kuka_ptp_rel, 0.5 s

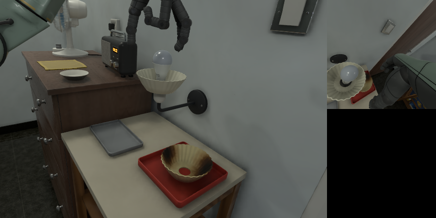R joints -5 34 109 -27 -112 29, 683 -26 375, 3 1 -100, 75 -66 2, 99, tips 19 -3 149, 31 115 150, 9 115 150, -13 48 79. Torso joints 734. Camera 474 -481 421, 44 80 -40, 89 -44 9

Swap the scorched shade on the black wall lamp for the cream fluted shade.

PTP_REL {A1 1.63, A2 -1.16, A3 2.44, A4 0.74, A5 -0.69, A6 -1.53}
GRIP(99.5)
